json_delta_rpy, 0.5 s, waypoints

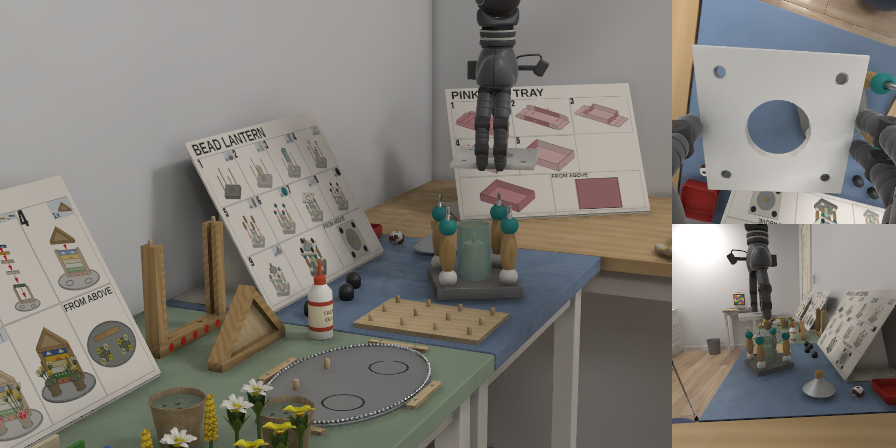R 472 -704 220, 0 -1 -100, 24 97 -1, 135, tips 0 -84 176, 15 73 178, -15 73 178. Base. Camera 729 1198 538, 1 -97 -23, -100 -1 -2

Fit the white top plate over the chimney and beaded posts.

{"arm": {"position": {"x": 43.8, "y": 84.1, "z": -33.7}, "rotation": {"roll": 0.7, "pitch": -0.1, "yaw": 14.9}, "grip": 0.79, "thumb": {"thumb_x": 0.0, "thumb_y": 13.1, "thumb_z": 2.9}, "index": {"index_x": 0.0, "index_y": -10.2, "index_z": 1.2}, "middle": {"middle_x": 0.0, "middle_y": -10.3, "middle_z": 1.2}}}
